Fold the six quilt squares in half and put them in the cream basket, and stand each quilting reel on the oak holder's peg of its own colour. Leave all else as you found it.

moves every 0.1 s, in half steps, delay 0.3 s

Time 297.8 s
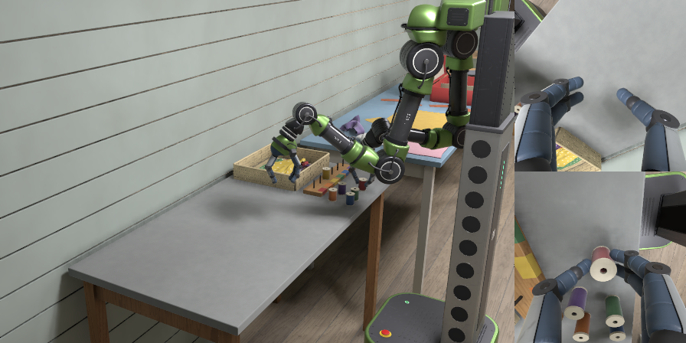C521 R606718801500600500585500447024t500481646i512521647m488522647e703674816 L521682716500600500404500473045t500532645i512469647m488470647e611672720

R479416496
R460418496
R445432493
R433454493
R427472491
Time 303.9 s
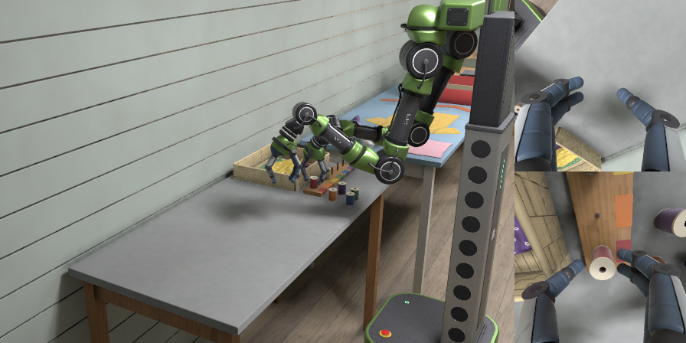C521 R556712796500600500585500447045t500468646i512531647m488531647e655667805 L521682716500600500404500473045t500532645i512469647m488470647e611672719

R535436461
R551454440
R561478428
R564494423
R559504431
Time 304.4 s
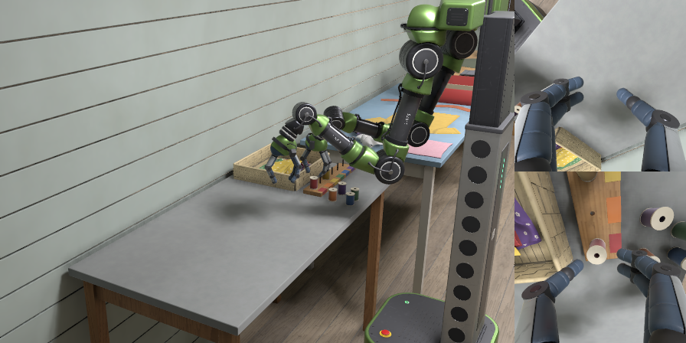C521 R558702793499600500585500447045t500468646i512531647m488531647e655667804 L521682716500600500404500473045t500532645i512469647m488470647e611672719

R550506442
R539508458
R527506470
hold
R510500492
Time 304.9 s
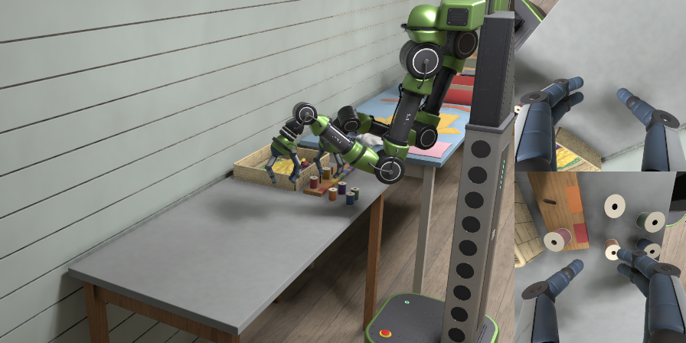C521 R570700779499600500585500447045t500468646i512531647m488531647e662669801 L521682716500600500404500473045t500532645i512469647m488470647e611672719

hold
hold
hold
R502514501
R500532500
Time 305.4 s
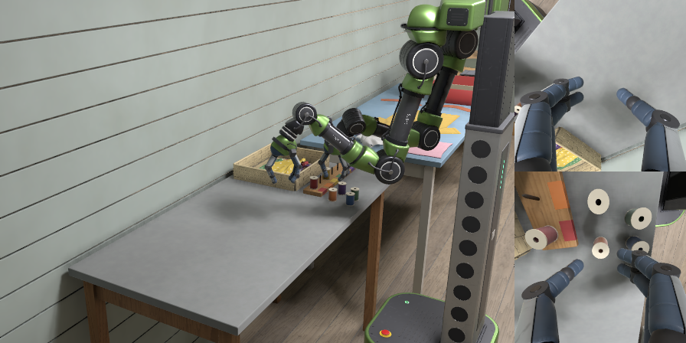C521 R573701775500600500585500447045t500468646i512531647m488531647e663670800 L521682716500600500404500473045t500532645i512469647m488470647e611672720

R500554500
R500568500
R503568499
R503560499
R503542499
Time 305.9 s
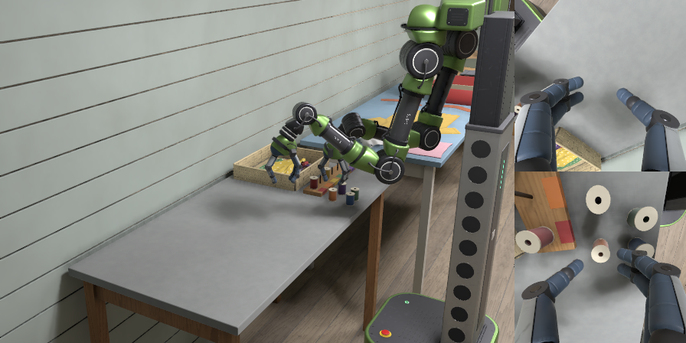C521 R573707775500600500585500447045t500468646i512531647m488531647e664670800 L521682716500600500404500473045t500532645i512469647m488470647e611672720

R502528501
R502514501
hold
hold
hold
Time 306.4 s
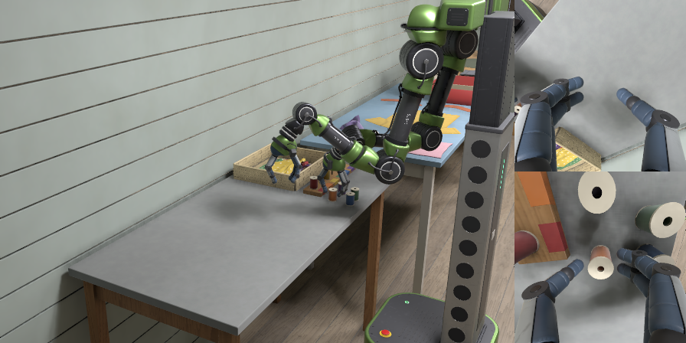C521 R573717775500600500585500447045t500468646i512531647m488531647e666671801 L521682716500600500404500473045t500532645i512469647m488470647e611672720

Rt500505500i500496500m500495500
Ri500495500
Rt500506500i500495500m500494500
Rt500506500i500495500m500495500
Rt500506500i500495500m500495500
Rt500506500i500495500m500495500
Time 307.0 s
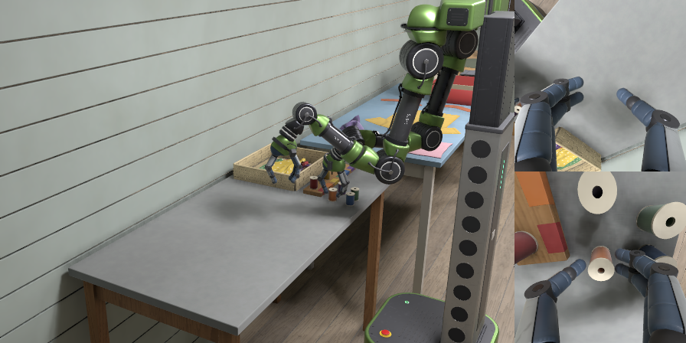C521 R572718775500600500585500447038t500472646i512527647m488527647e666671801 L521682716500600500404500473045t500532645i512469647m488470647e611672720

Rt500506500i500495500m500495500
Rt500501500i500495500m500499500
Ri500495500
Rt500506498i500498499m500495498
Rt500511496i500496498m500492497
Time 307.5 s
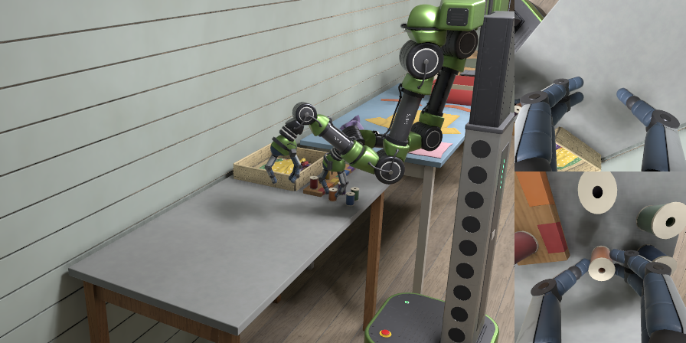C521 R572718775500600500585500447026t500479646i512521647m488522647e666671801 L521682716500600500404500473045t500532645i512469647m488470647e611672720

Rm500493498
Ri500495498m500493498
Ri500494498m500492498
hold
Rm500491498
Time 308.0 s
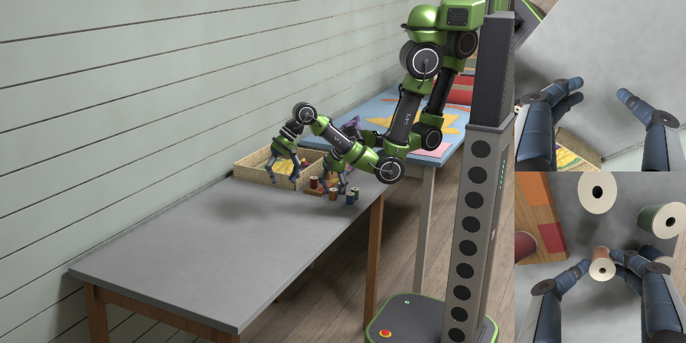C521 R572718775500600500585500447024t500480645i512520646m488522647e666671801 L521682716500600500404500473045t500532645i512469647m488470647e611672720

hold
Rt500509497i500493498
hold
R503490499t500510497
R503476499m500490497
R502452504
R501428510i500492498
R499418521
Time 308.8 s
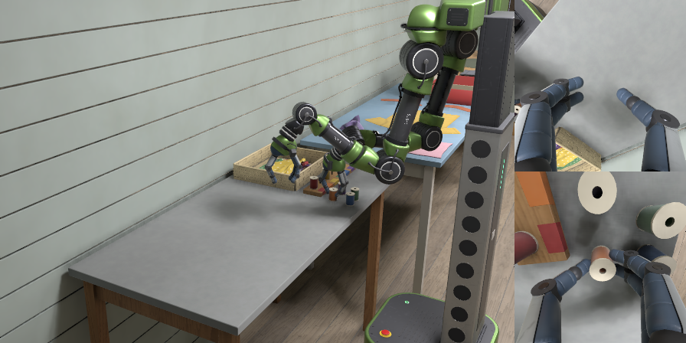C521 R573717775500600500585500447024t500480645i512520646m488522647e666671801 L521682716500600500404500473045t500532645i512469647m488470647e611672720

R495420533
R492438545t500511497
R489458555m500489497
R487474565
R484484573
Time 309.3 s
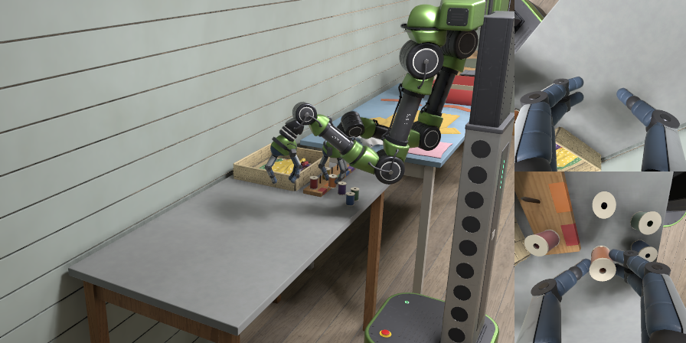C521 R572703778500600500585500447024t500480645i512520646m488522647e664670801 L521682716500600500404500473045t500532645i512469647m488470647e611672720

R483488582
R482490591
R481492592
R482494586
R486496570
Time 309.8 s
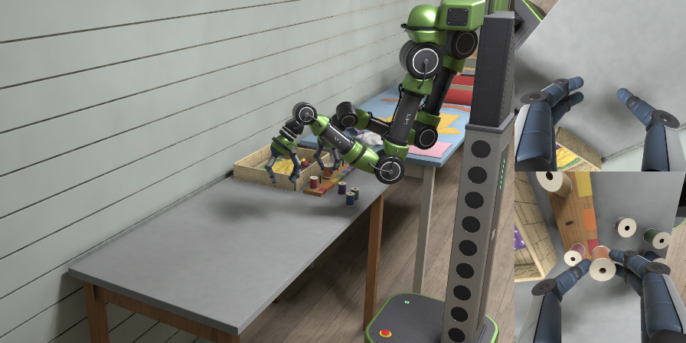C521 R568698792500600500585500447024t500480646i512520646m488522647e662670804 L521682716500600500404500473045t500532645i512469647m488470647e611672720

R491498551
R494498532
R499498516502500501500
R501498506
hold
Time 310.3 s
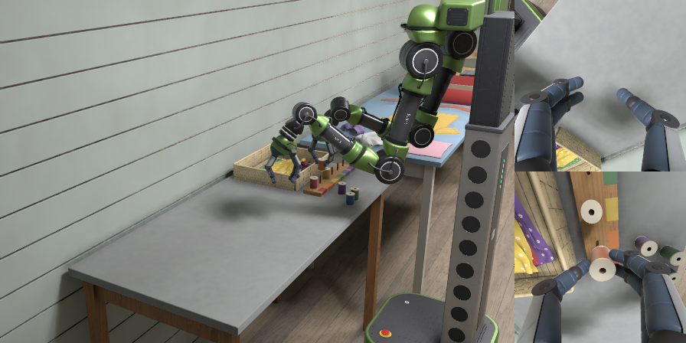C521 R564698807500600500585500447024t500480646i512520646m488522647e661670808 L521682716500600500404500473045t500532645i512469647m488470647e611672719

hold
R502508501
R502516501
R502526501
R502528501
R502526501
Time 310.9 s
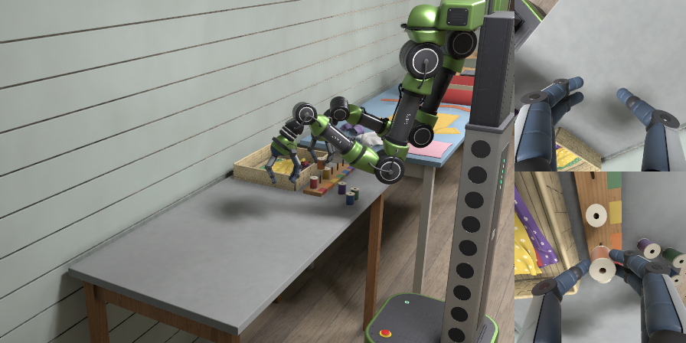C521 R564698809500600500585500447024t500480646i512520646m488522647e661670809 L521682716500600500404500473045t500532645i512469647m488470647e611672719

R502522501
R502518501
R502516501
R502516501
R503518502
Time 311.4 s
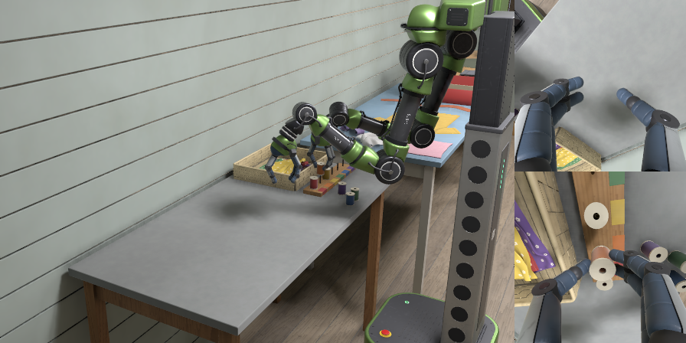C521 R564703809500600500585500447024t500480646i512520646m488522647e662670809 L521682716500600500404500473045t500532645i512469647m488470647e611672719

R502522501
R503524499
R503526499
R503526499
R502522501
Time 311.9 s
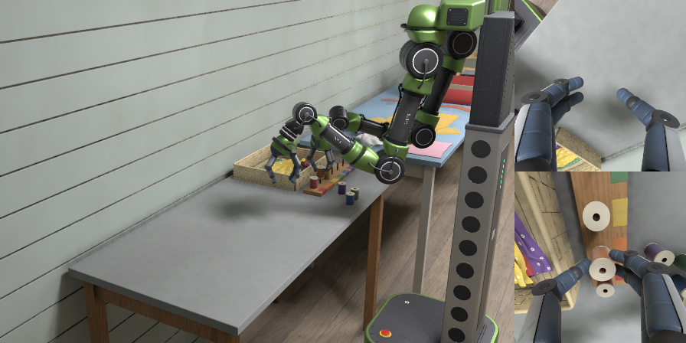C521 R564707809500600500585500447024t500480646i512520646m488522647e663670809 L521682716500600500404500473045t500532645i512469647m488470647e611672719

R503516502
R503510502
R504506500
hold
R503500499
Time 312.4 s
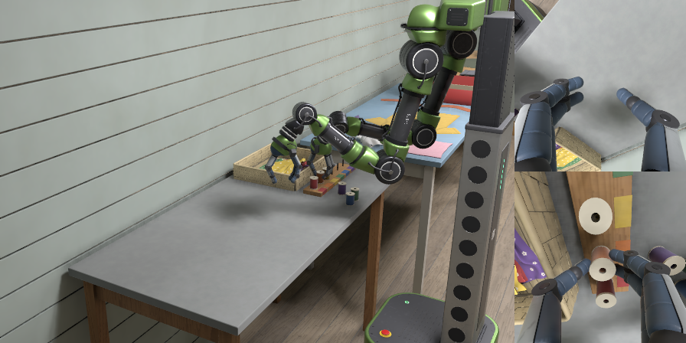C521 R564712809500600500585500447024t500480646i512520646m488522647e664671809 L521682716500600500404500473045t500532645i512469647m488470647e611672719

hold
Ri500491497
hold
hold
Rt500505499i500496499m500495499
Rt500501500i500500501m500500501
